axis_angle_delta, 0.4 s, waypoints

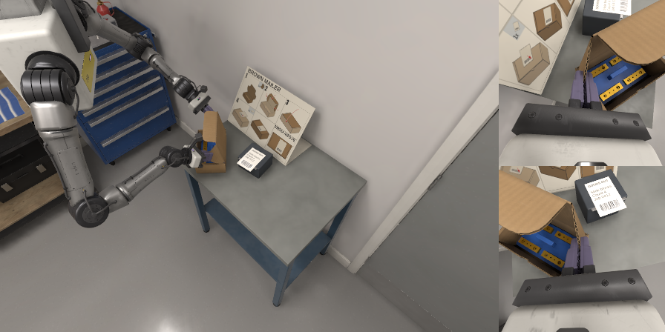R 433 -202 996, 80 26 -55, 38 -92 12, 2. L 489 50 995, 59 -59 -55, -76 -63 -13, 2. Base. Camera 412 -1005 1949, 14 59 -79, 97 -25 -1

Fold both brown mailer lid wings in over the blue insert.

right position: 0.1 1.2 0.2; rotation: 0.23 0.14 -0.96 14.3; gripper: 0.0
left position: -0.5 -1.3 0.2; rotation: -0.14 0.25 0.96 15.4; gripper: 0.0
base: 0.0 0.0 0.0
